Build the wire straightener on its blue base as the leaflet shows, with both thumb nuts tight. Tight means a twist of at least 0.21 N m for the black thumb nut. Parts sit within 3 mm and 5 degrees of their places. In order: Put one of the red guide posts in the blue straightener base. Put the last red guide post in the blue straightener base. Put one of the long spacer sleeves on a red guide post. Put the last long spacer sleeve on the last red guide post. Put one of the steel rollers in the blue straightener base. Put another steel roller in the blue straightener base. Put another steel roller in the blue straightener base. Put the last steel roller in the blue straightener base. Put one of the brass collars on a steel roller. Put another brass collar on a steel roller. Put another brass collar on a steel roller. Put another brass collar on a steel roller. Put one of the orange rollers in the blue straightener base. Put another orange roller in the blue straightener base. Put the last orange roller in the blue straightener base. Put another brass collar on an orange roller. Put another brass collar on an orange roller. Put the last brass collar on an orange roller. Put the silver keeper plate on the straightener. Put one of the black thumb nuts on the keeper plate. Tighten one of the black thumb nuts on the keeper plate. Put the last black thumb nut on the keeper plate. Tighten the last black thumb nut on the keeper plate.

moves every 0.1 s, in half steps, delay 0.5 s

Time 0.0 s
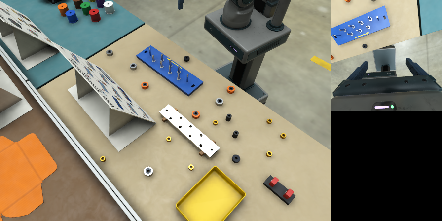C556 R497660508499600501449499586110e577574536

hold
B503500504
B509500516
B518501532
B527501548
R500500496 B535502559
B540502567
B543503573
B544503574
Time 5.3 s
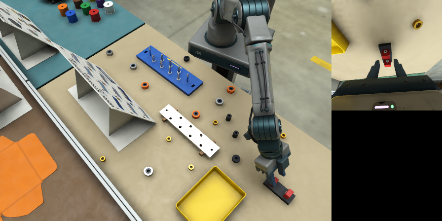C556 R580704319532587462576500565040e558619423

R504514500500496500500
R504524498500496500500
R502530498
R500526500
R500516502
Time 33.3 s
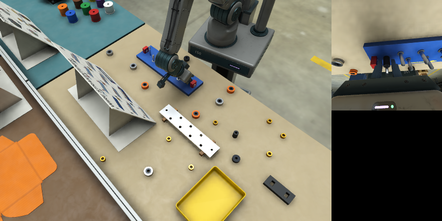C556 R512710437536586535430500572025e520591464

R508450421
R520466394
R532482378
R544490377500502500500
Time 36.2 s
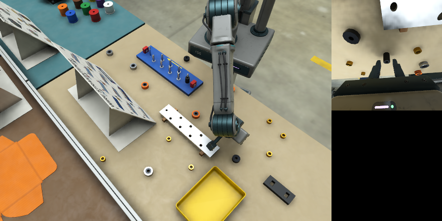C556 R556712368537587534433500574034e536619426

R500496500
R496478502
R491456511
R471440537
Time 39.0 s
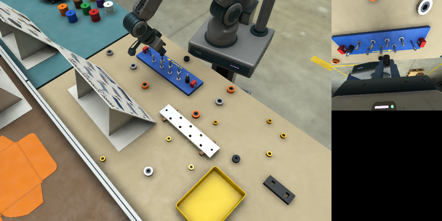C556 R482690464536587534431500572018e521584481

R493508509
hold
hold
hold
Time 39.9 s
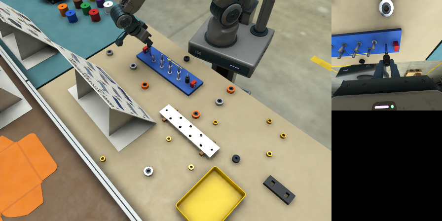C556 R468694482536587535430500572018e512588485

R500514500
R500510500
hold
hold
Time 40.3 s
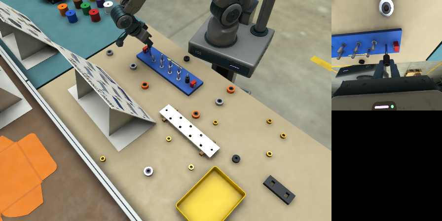C556 R468696482536587535430500572018e511588485

hold
R500514500
R500528500
R500538500
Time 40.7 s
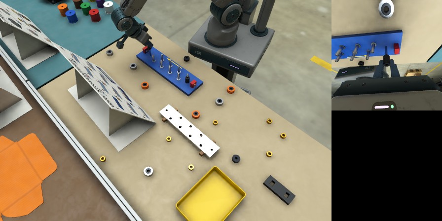C556 R468698482536587535430500572018e510589484

R500538500
R500536500
R500532498
R500520500
R500510500500500500514
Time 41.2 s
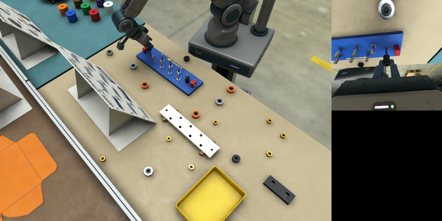C556 R468701482536587535430500572018e509590484

R500504500500500502507
hold
R500500500500500500500
R500494500
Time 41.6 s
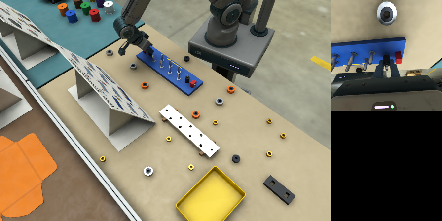C556 R468708482536587535430500572018e505593482

R500474500
R498452498498500500523
R487442489496500502500
R468446477495502507500
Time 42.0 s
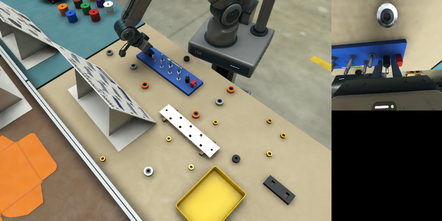C556 R468710482535587535430500572025e504594481

R439468452491502511500e492506503
R417494434487504513500
R413528432487504513500
R426552443489504511500
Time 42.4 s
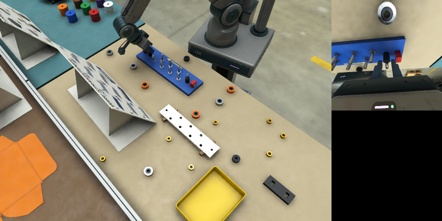C556 R468705482536587535430500572039e507591483

R456562464493502507500
R481556486
R496534498
hold
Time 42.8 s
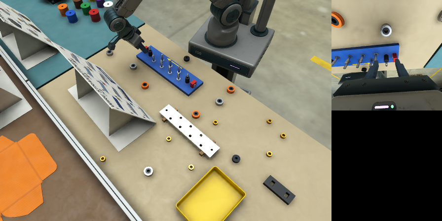C556 R457698473530591528431500573048e506592483

R500502500500500502500
R500500500
hold
hold
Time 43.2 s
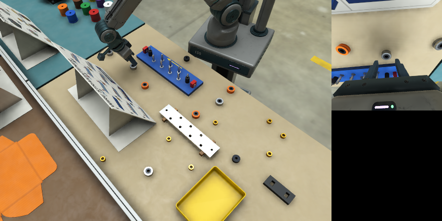C556 R447709465526594523432501574048e497600479

R504508502
R508518503
R506528503
R504532502
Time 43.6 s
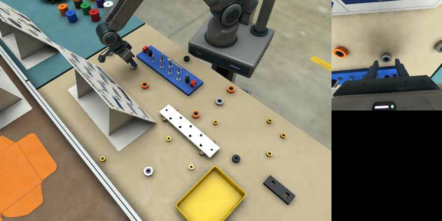C556 R446710465525594523432500574048e496601478

R500524500
R500510500500500500460
R500502500500500500460
R500500500500500500464
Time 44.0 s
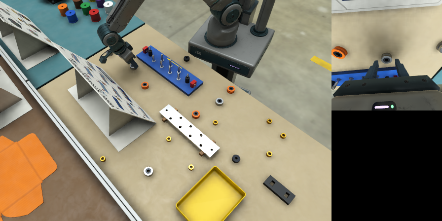C556 R448713465525594523432500574048e496601478

hold
R500498500
R502480500
R508456497
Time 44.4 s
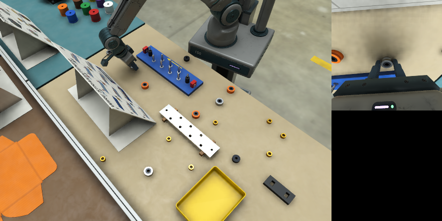C556 R448717465525594523432500574033e494603477

R529434487500506500500
R554424475500510500500
R581434466500514500500
R597450460500518498500
R606466455500518498500
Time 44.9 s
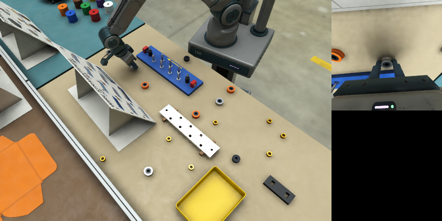C556 R448714465525594523432500574033e495602478

R608476453502518498500
R612486453502518498500
R610494453500518498500
R604502454500518500500
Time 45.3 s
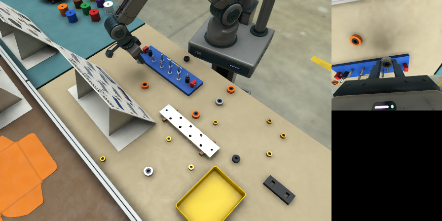C556 R461700460526594521438500579033e506593479

R596510458500516500500
R568518471500510498500
R537522484500506498500
R513518493
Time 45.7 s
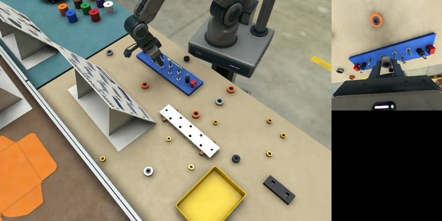C556 R483696450529594518449500586033e520585480

R508510495
hold
R500500500
hold
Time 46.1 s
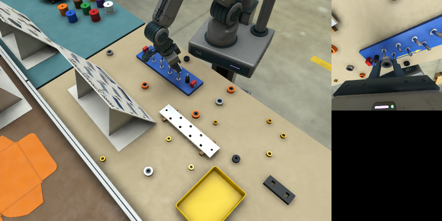C556 R501699443531594515458500591033e528582479

hold
R500502498
R500506498
R500508498
R500510500
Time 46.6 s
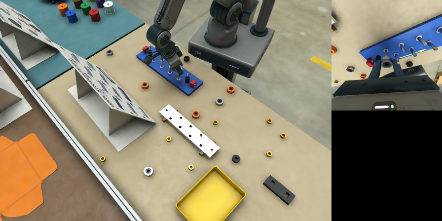C556 R502701442531594514459500591033e527583478

R500512500
R500514500
hold
hold
hold
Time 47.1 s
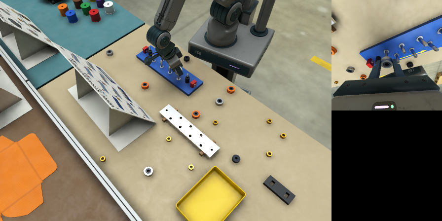C556 R502702442531594514459500591033e527583477

R500514500
R500530500
R500538500
R500534500
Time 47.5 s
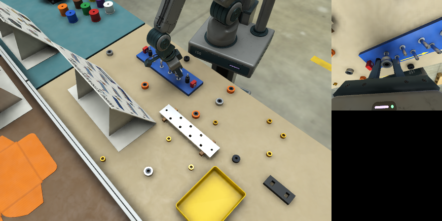C556 R502704441531594514459500591033e525584476

R500520500
R500510500500500500514
R500502500500500500506
hold
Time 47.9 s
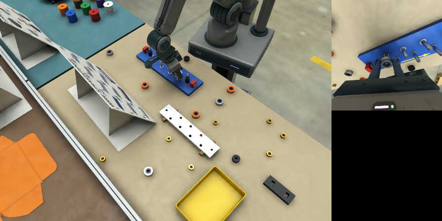C556 R502707441531594514459500591033e524585475

hold
R500496500
R500478500
R500456500
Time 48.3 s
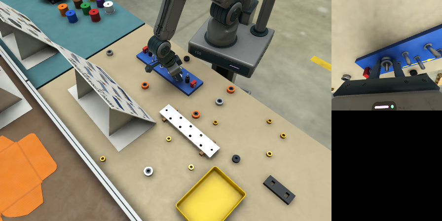C556 R502712441531594514458500591038e521587472

R504430498
R513416491500500500509
R537424472500502500500
R562442454500506500500
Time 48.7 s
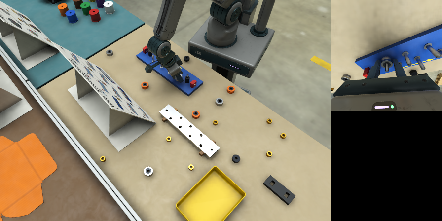C556 R502712441532594514458500591039e521587472

R582466438502506500500
R592484431500506500500
R595500428500506500500
R593510429500506498500
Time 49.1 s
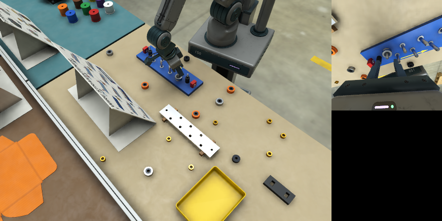C556 R503699441531594514459500591041e529582478

R592526429500506498500
R586542433500506500500
R569564447500506500500
R549580463e476532438
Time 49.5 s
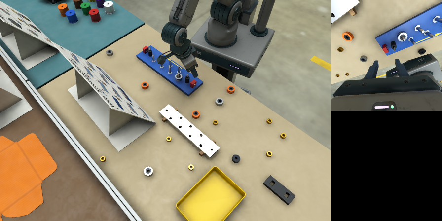C556 R519691429531594513462500593048e537579479

R524574480
R507554493
R502528500
R500510500
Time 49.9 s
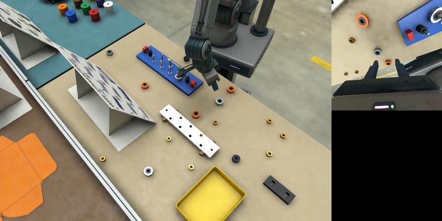C556 R538696414532594512466499594048e539582470

hold
hold
R500518498
R502534498
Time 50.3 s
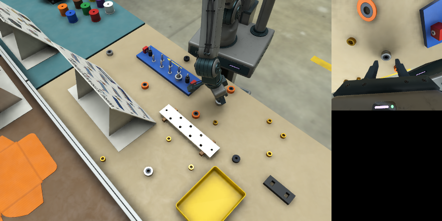C556 R545710409532594512468499595048e535588459

R502530498
R500514500500502500460
R500504502500502500460
R500500500500500500460
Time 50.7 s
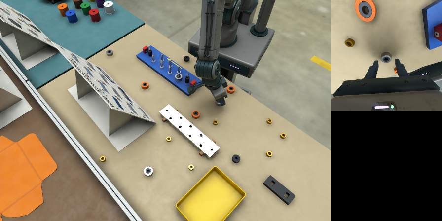C556 R545712408532594511468500595048e534589459

R500500500500500500490
R500496500500500500490
R498476500500500500490
R492452501
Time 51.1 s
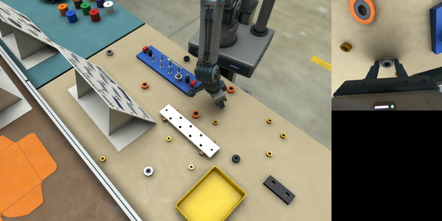C556 R545717408532594511468500595032e533591455

R468430503
R438418506500502500500
R413426517
R399442532500502500500
R394460547500504500500
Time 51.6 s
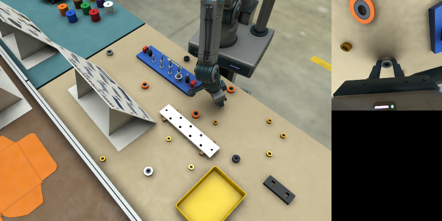C556 R545715408532594511468500595032e533590456

R395472558500504500500
R402482570500504500500
R407488577500504500500
R414494587
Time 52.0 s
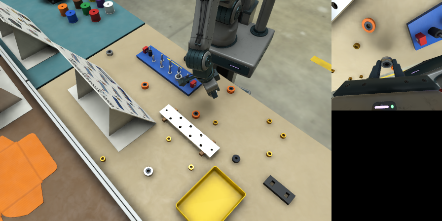C556 R534700410532594510469500595032e534585466

R423504594500502500500
R437516599500504500500
R453526595
R475532569
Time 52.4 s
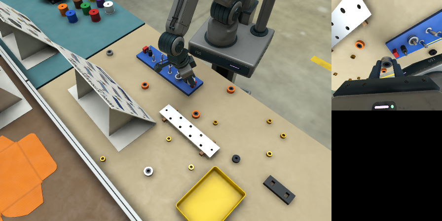C556 R512693422533594509472500596032e531583474

R489532535
R497524514
R499514506
hold
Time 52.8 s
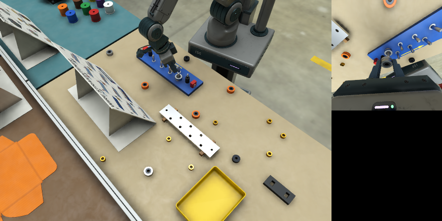C556 R496694441533594508474501597032e527582481

R500500500
hold
R500498500500502500500
hold
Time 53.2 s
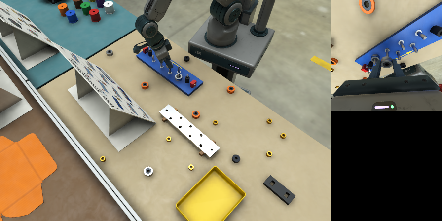C556 R492700451533594508475500597032e524582482

R500500500
R502502500
R502506500
R500508500
R500510500
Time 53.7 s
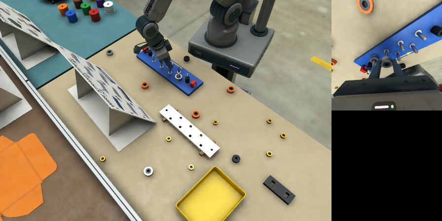C556 R492700451533594508475500597032e524583482

R500512500
R500514500
R500510500
R500504500
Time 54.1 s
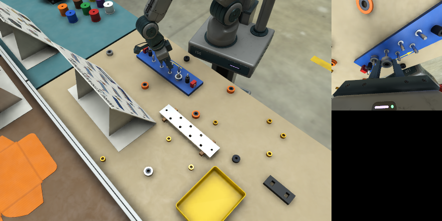C556 R492701451533594508475500597032e524583482

hold
hold
R500514500
R500530500
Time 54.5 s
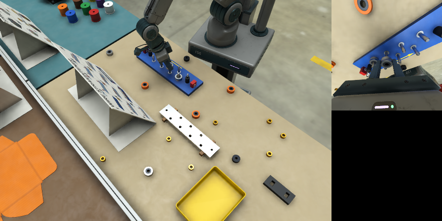C556 R492704451533594508475500597032e522584481

R500536500
R500532500
R500522500
R500512500500500500514
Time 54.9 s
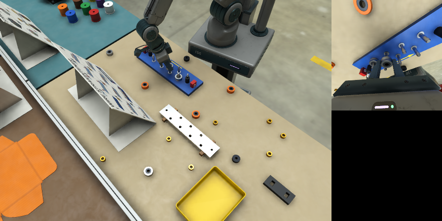C556 R492704451533594508475500597032e522584481

R500502500500500500507
hold
hold
R500496500
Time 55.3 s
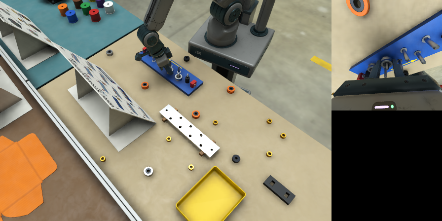C556 R492711451533594508475500597032e518586478

R500474500
R498450500
R490440505
R477444512500498500509
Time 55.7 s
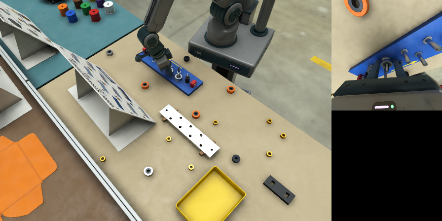C556 R492712451534594508475500597039e517587477

R443458530
R410474545500498500500
R387488555500496500500
R381494558
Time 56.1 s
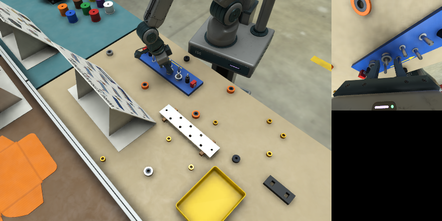C556 R492705451533594508475500597039e520585479

R381498560500496500500e431536513
R381502560
R379504560500496502500
R381506558
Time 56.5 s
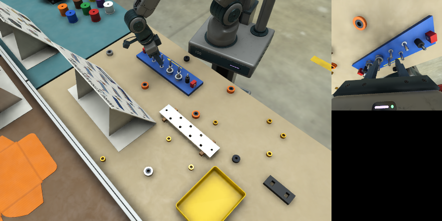C556 R478697458533594508474501597048e520584483

R381512560500496502500
R381518560
R387530555500498500500
R398542550500498500500
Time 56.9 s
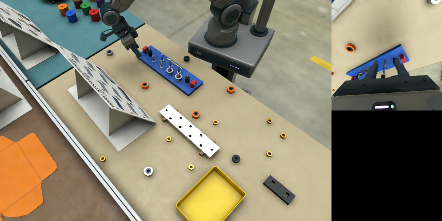C556 R453697471533594509472501596048e506591485

R431552535
R466550517
R490530503
hold
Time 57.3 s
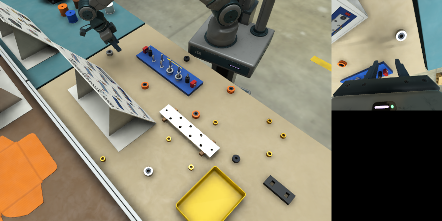C556 R428700484533594510469500595048e490604488

R500502500
hold
hold
R500508502
